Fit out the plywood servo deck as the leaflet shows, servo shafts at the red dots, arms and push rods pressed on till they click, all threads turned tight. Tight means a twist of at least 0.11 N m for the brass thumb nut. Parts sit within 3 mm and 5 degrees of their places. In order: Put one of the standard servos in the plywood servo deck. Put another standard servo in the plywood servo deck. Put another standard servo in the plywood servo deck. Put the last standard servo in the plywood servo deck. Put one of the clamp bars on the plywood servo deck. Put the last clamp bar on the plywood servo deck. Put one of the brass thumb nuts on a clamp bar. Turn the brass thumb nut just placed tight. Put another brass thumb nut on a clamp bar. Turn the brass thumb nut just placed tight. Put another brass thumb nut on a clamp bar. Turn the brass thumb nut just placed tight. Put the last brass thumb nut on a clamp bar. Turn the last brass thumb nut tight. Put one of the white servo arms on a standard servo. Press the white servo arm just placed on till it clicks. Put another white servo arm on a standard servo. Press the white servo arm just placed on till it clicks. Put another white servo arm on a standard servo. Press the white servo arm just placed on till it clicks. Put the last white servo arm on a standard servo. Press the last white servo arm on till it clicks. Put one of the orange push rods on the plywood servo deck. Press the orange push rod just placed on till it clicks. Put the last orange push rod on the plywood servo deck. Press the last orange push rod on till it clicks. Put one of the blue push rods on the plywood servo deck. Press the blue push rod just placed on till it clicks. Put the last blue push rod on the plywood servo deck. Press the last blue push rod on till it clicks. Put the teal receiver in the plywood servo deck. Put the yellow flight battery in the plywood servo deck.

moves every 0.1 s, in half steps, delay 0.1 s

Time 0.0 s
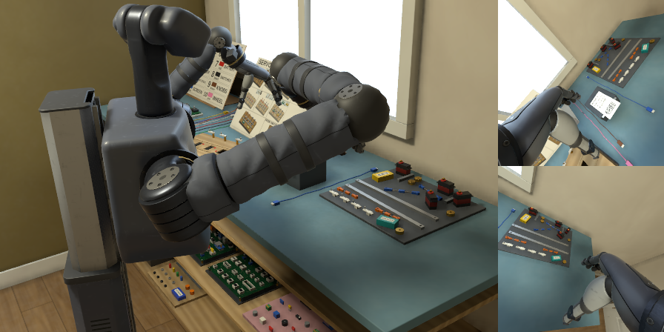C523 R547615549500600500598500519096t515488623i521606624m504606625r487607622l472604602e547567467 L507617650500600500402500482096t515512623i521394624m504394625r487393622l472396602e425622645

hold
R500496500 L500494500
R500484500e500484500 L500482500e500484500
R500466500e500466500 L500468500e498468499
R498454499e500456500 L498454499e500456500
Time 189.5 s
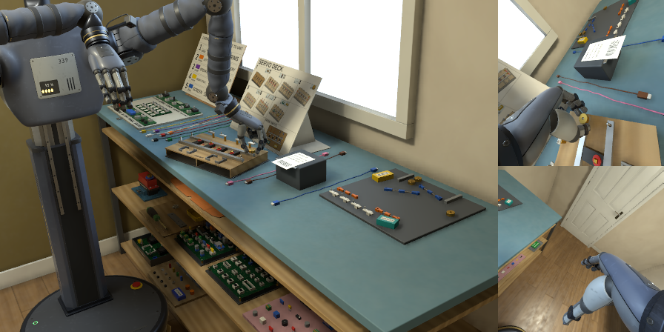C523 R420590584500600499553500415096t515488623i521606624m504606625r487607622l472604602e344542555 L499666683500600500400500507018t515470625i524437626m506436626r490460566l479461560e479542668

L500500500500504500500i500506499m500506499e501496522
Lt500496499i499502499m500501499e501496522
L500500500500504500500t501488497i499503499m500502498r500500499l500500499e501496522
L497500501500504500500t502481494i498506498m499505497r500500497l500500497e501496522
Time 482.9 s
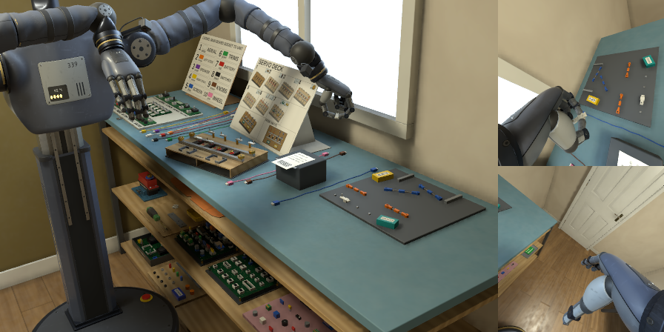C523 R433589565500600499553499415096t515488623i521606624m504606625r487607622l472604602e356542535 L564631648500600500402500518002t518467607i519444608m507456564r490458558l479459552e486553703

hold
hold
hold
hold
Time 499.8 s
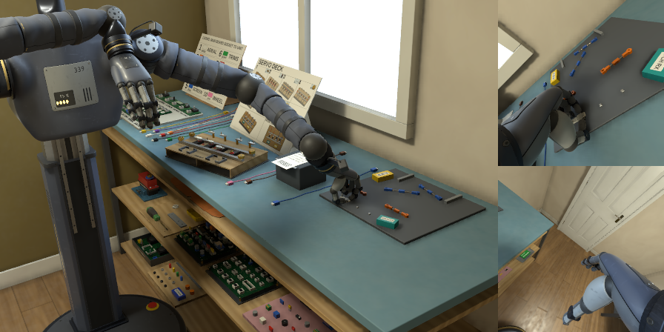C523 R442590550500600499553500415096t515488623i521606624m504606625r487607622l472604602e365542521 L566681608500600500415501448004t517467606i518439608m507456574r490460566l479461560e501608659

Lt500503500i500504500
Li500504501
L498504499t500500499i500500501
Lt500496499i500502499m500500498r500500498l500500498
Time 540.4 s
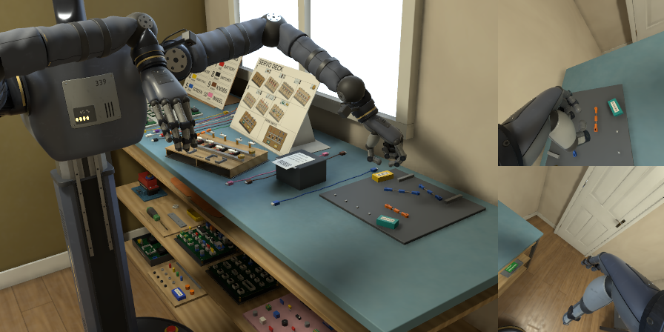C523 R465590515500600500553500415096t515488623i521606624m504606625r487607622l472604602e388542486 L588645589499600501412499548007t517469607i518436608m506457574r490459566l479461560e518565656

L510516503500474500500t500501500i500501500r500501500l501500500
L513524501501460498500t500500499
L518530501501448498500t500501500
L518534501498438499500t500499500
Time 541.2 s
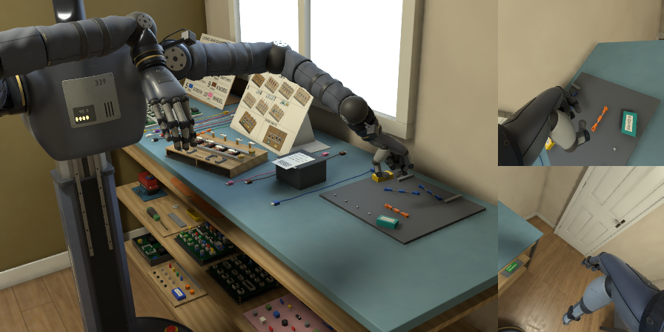C523 R465590516500600499553500415096t515488623i521606624m504606625r487607622l472604602e388542486 L594656590500600499401500484006t517468606i518437608m506457574r490460566l479461560e522586649

L513546498500452500500r500499500
L508550498501464498500
L504550500501480498500
L500546500500492500500t500501500
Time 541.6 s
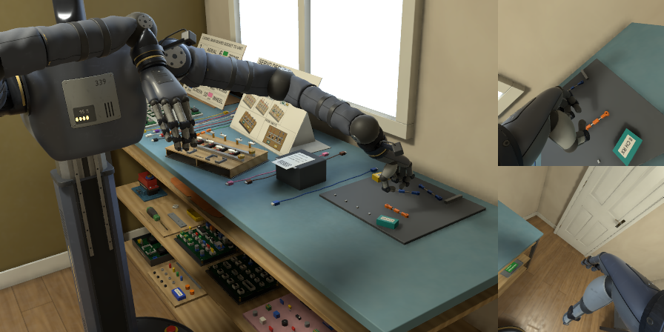C523 R465590516500600499553500415096t515488623i521606624m504606625r487607622l472604602e388542486 L597666590500600500414500449006t517468606i518437608m506457574r490460566l479461560e523601638

L500534500
L500522500
L500510500501500498500
hold
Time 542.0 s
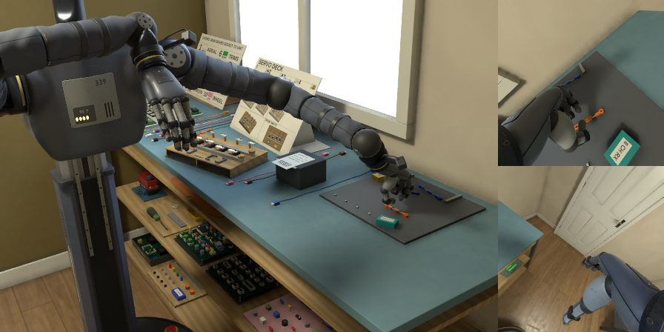C523 R465590516500600499553500415096t515488623i521606624m504606625r487607622l472604602e388542486 L597673590500600500416500446006t517469606i518437608m506457574r490460566l479461560e522606635

hold
hold
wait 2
L501506498
L501512498
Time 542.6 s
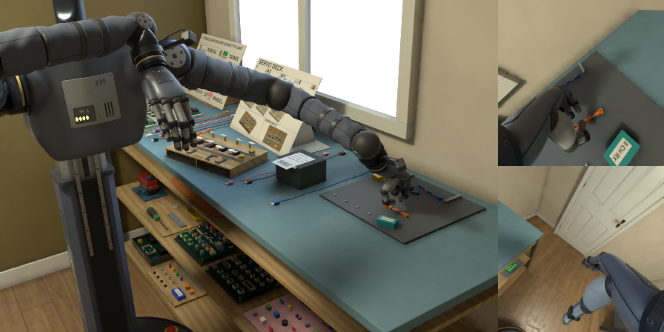C523 R465590516500600499553500415096t515488623i521606624m504606625r487607622l472604602e388542486 L597674590501600500416500446007t517469606i518437608m506457574r490460566l479461560e522606634

L499520497499498502500
L499526497
L501524498
L500520500
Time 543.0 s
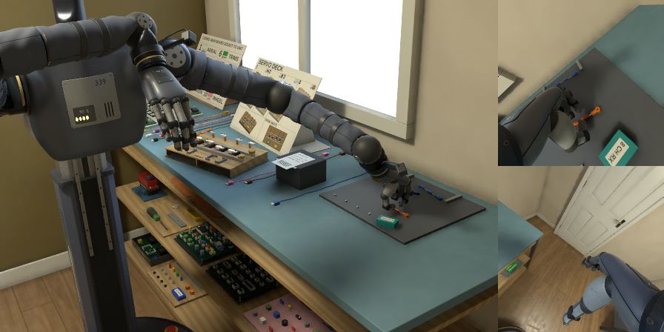C523 R465590516500600499553500415096t515488623i521606624m504606625r487607622l472604602e388542486 L597678589500600500416500445007t517469606i518437608m506457574r490460566l479461560e522608632

L500512500
hold
L498502499
hold
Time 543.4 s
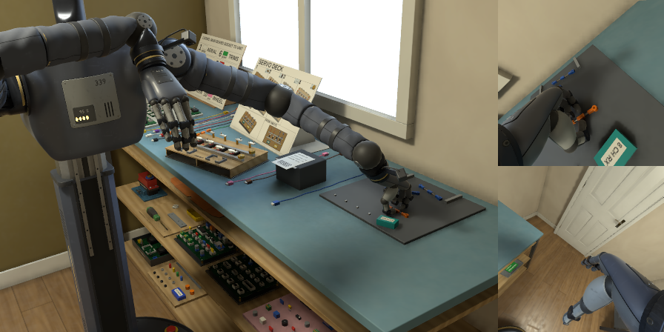C523 R465590516500600499553500415096t515488623i521606624m504606625r487607622l472604602e388542486 L597681589500600500416500445007t517469606i518437608m506457574r490460566l479461560e521610631

hold
Lt500495500i500505500
hold
hold
L500502500i500504501
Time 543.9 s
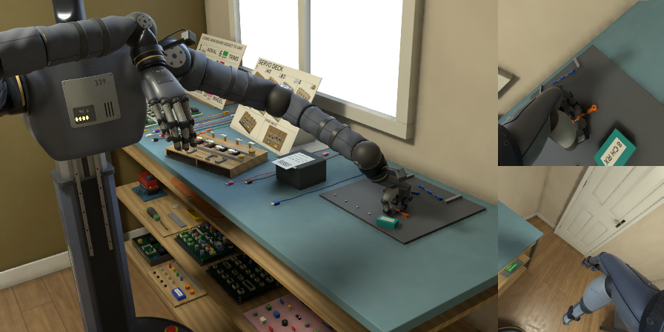C523 R465590516500600499553500415096t515488623i521606624m504606625r487607622l472604602e388542486 L597681589500600500416500445001t517465606i518441607m506457574r490460566l479461560e521610631

Lt500499500i500504501
Lt500499500i500504501
Lt500501499i500501499
Lt501498498i501502498m500500498r500500497l500500498
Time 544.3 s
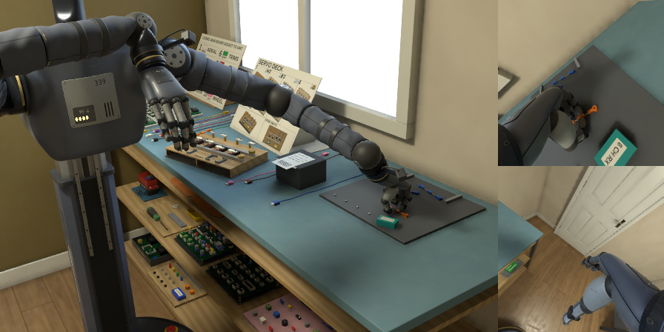C523 R465590516500600499553500415096t515488623i521606624m504606625r487607622l472604602e388542486 L597681589500600500416500445000t517464607i519444608m506457574r490460566l479461560e521610631

Lm500500497l500500497
Lt501496498i501503499m500500497r500500497
Lt500497499m500500497r500500497l500500497
Lm500500497r500500497
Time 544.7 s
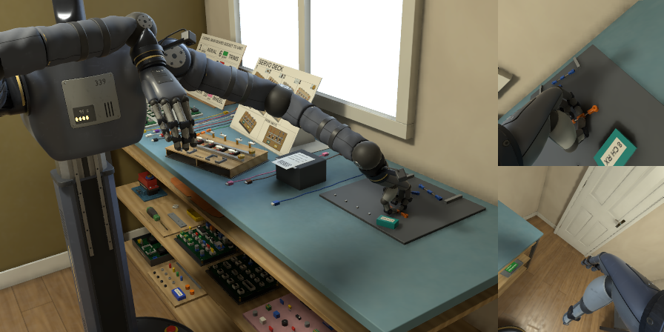C523 R465590516500600499553500415096t515488623i521606624m504606625r487607622l472604602e388542486 L597681589500600500416500445000t518464605i519444607m507457571r490460563l479461557e521610631

Li500503499m500500497r500500497l501499498
L500500500m500500497r500500497l501499498
L500498500m500500497l500499498
L500492500
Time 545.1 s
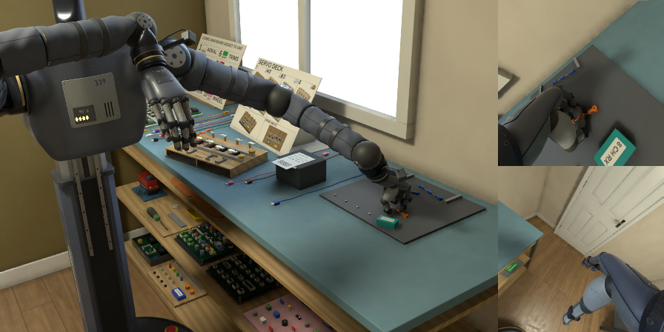C523 R465590516500600499553500415096t515488623i521606624m504606625r487607622l472604602e388542486 L597681589500600500416500445000t518464606i519445607m507457567r490460560l479460554e521610631

L500482500m500499498r500499498l500499499
L500468500
L500454500
L499442502500502500500r499499499l500500499e509466520
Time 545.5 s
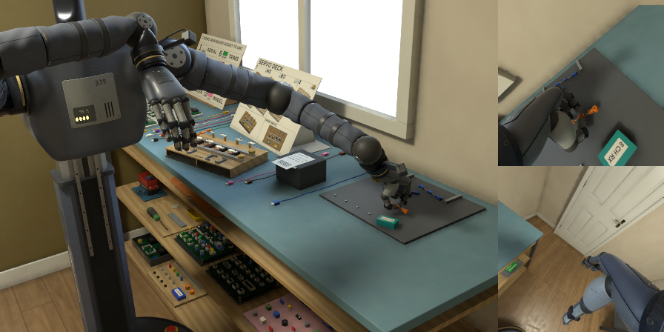C523 R465590516500600499553500415096t515488623i521606624m504606625r487607622l472604602e388542486 L597676589500600500416500445000t518464606i519445607m507456565r490459558l479459553e522608632

L496434502500506500500
L491436504500516500500
L485444505499530502500
L480454509499544502500
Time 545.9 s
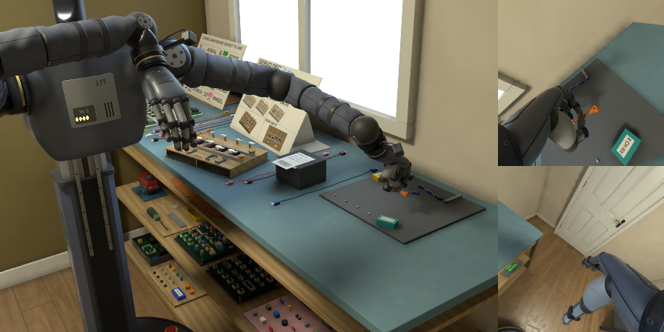C523 R465590516500600499553500415096t515488623i521606624m504606625r487607622l472604602e388542486 L596663590500600500412500453000t518464606i519445607m507456565r490458557l478459552e523600638

L472464511502558501500
L468470511502566501500
L465474511499570502500
L465474511499572502500
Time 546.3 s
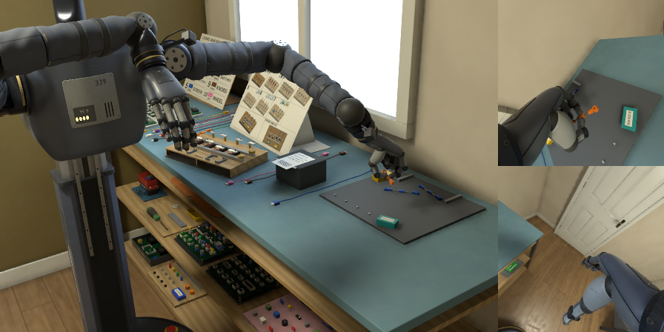C523 R465590516500600499553500415096t515488623i521606624m504606625r487607622l472604602e388542486 L591656592500600501401500488000t518464606i519445607m507456565r490458557l478459552e521583651

L465474511499572502500
L469476512498566503500
L475478511499554502500e485442505
L479482511499548502500e488462504
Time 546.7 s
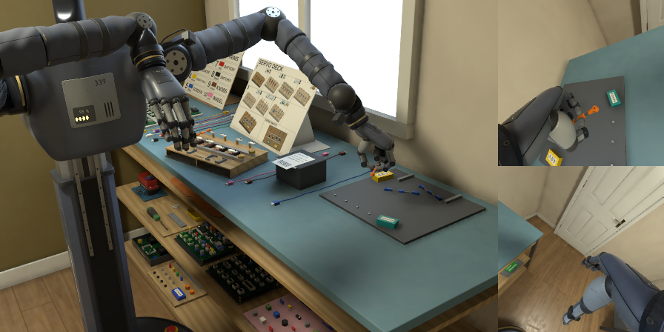C523 R465590516500600499553500415096t515488623i521606624m504606625r487607622l472604602e388542486 L583650594499600501410498543000t518464606i519445607m507456565r490458557l478459552e518560656

L480484509499544502500e487476511
L482484510500542500500e484498523
L481484507500542500500
L484486504499536502500
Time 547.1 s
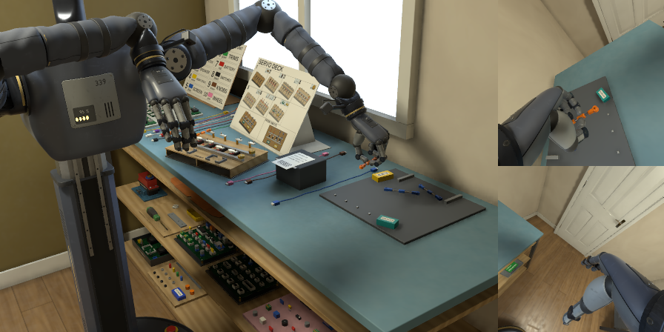C523 R465590516500600500553500415096t515488623i521606624m504606625r487607622l472604602e388542486 L579647596499600502428498569000t518464606i519445607m507456565r490458557l478459552e515555658

L489490503499526502500
L493496500500514500500
hold
hold
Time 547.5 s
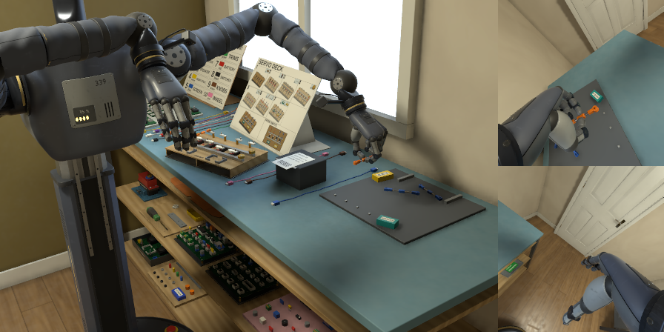C523 R465590516500600499553500415096t515488623i521606624m504606625r487607622l472604602e388542486 L577645597499600501440498580000t518464606i519445607m507456565r490458557l478459552e512558662

hold
hold
B497500500
L500500500 B490500500
B480500500
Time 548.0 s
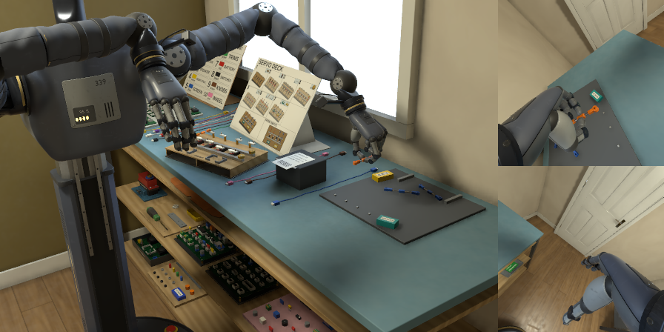C523 R465590516500600500553500415096t515488623i521606624m504606625r487607622l472604602e388542486 L576645597499600501440498580000t518464606i519445607m507456565r490458557l478459552e512558663

B471500500
B463500500
B456500500
B449500500
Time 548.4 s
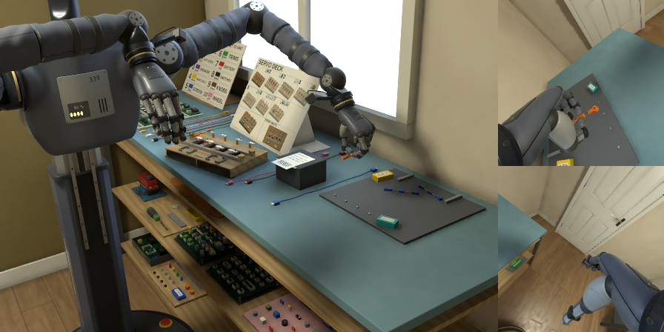C523 R459590525500600500553500415096t515488623i521606624m504606625r487607622l472604602e382542496 L571645607499600501440498580000t518464606i519445607m507456565r490458557l478459552e506558672

B443500501
B438500501
B434500500
B431500500
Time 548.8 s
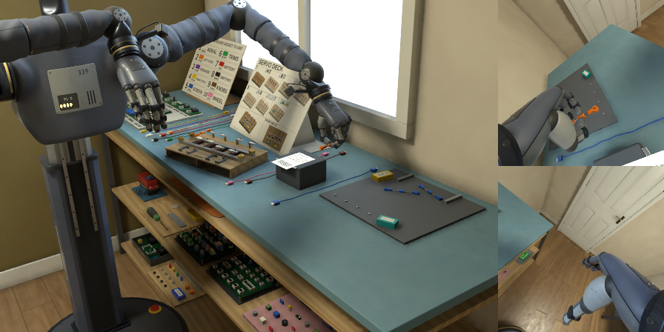C523 R444590549500600500554500416096t515488623i521606624m504606625r487607622l472604602e369542516 L556645630499600501440498580000t518464606i519445607m507456565r490458557l478459552e493558693

B429500500
B429500500
B429500500
Lt501497500i501504498 B431500501
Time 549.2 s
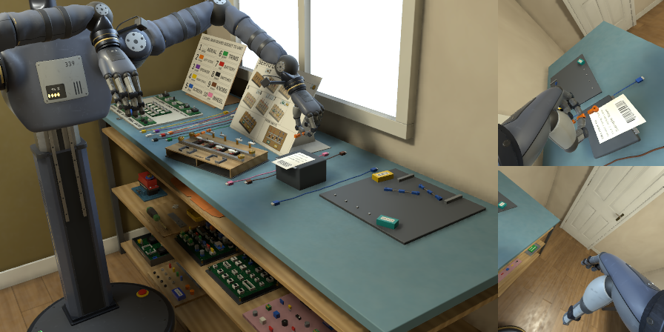C523 R428590575500600499554500416096t515488623i521606624m504606625r487607622l472604602e353542542 L540645656499600501440498580000t518464606i519445607m507456565r490458557l478459552e477558718

B434500501
B437500500
B442500500
B448500500
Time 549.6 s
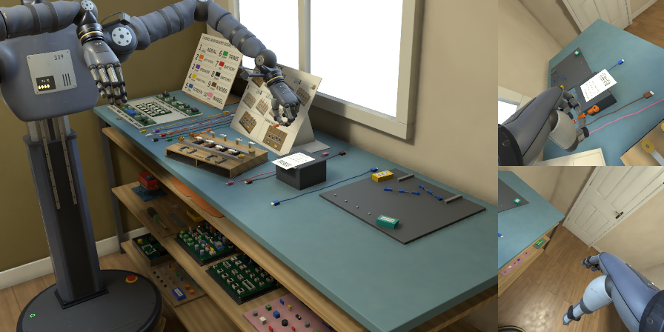C523 R413590599500600499554500416096t515488623i521606624m504606625r487607622l472604602e338542566 L525645680499600501440498580000t518464607i519445607m507456565r490458557l478459552e462558743

B455500500
B462500500
B470500500
B478500500
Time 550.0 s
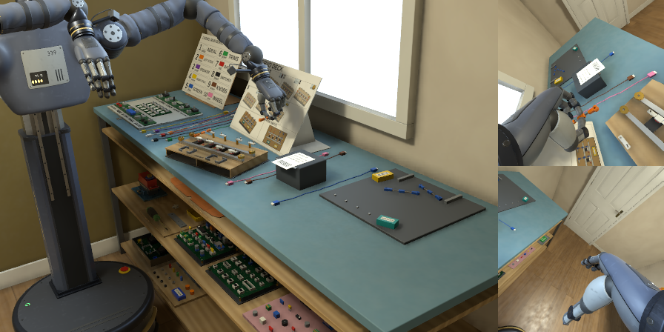C523 R403590614500600499554499416096t515488623i521606624m504606625r487607622l472604602e327542583 L515645696499600501440499580000t518464607i519445607m507456565r490458557l478459552e451558759

B487500500
hold
hold
L501504498502508501500 B500500500
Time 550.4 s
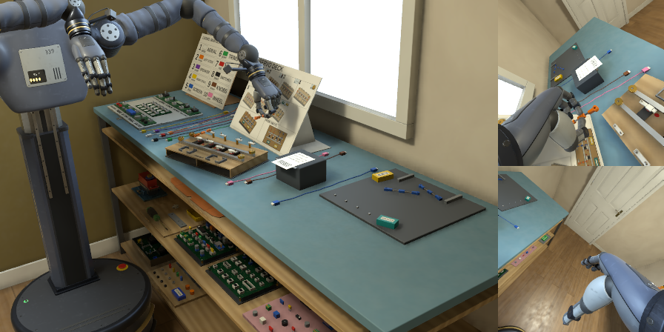C523 R400590618500600499554499416096t515488623i521606624m504606625r487607622l472604602e324542588 L512645700499600501440499580000t518464607i519445607m507456565r490458557l478459552e448558765

L495504504500516500500
L487504511499530502500
L479506515499544502500
L471510513499558502500
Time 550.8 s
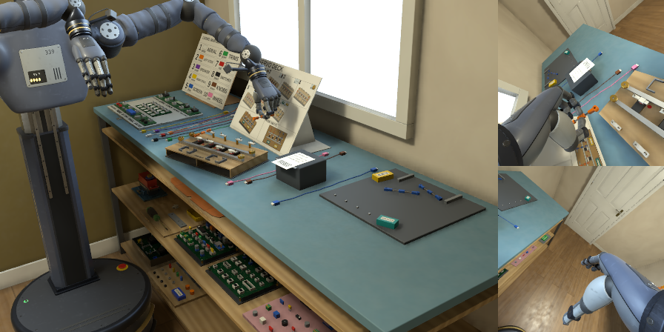C523 R400590618500600499554500416096t515488623i521606624m504606625r487607622l472604602e324542588 L510646701498600501454498589000t518464607i519445607m507456565r490458557l478459552e447560766

L465512511499568502500
L459512513499574502500
L458510515499574502500
L457510516499574502500
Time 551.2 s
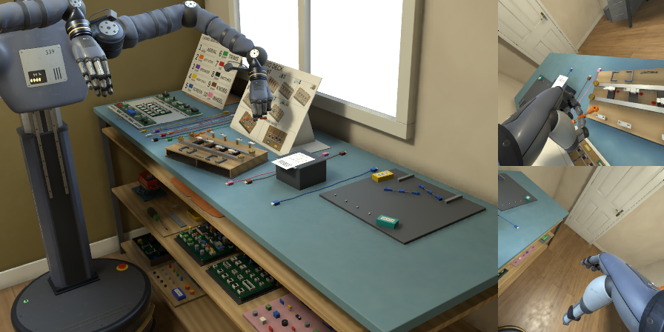C523 R401590618500600499554500416096t515488623i521606624m504606625r487607622l472604602e324542588 L503649704498600501502499600000t518464607i519445607m507456565r490458557l478459552e448566767

L459512517501574503500
L460512516501572503500
L460512516501572503500
L458512515501574503500
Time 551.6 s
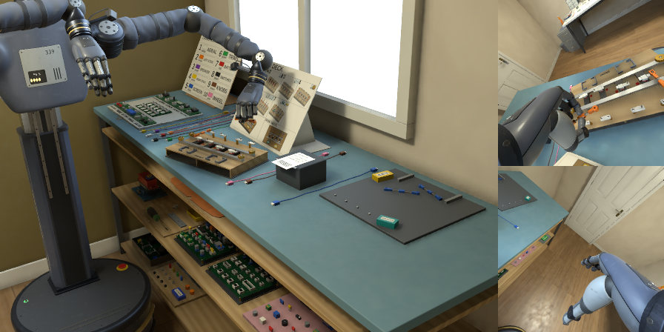C523 R401590618500600499554500416096t515488623i521606624m504606625r487607622l472604602e324542588 L494651707498600502553500585000t518464607i519445607m507456565r490458557l478459552e451570764

L457512516501574503500
L459512517501572503500
L460512516499572502500
L460510516499572502500
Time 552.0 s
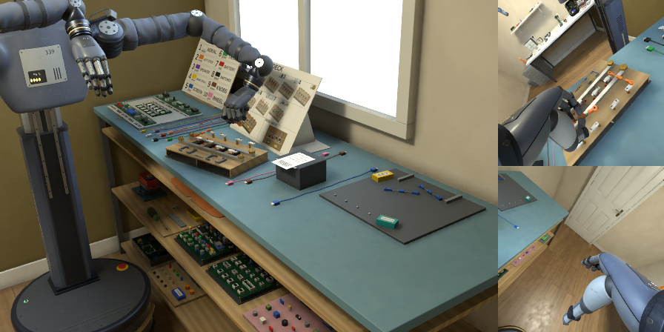C523 R400590618500600499554500416096t515488623i521606624m504606625r487607622l472604602e324542588 L485653711497600502589501545000t518464607i519445607m507456565r490458557l478459552e453573760

L458510515501572503500
L458512515501572503500
L458512515500572504500
L458510515500572504500
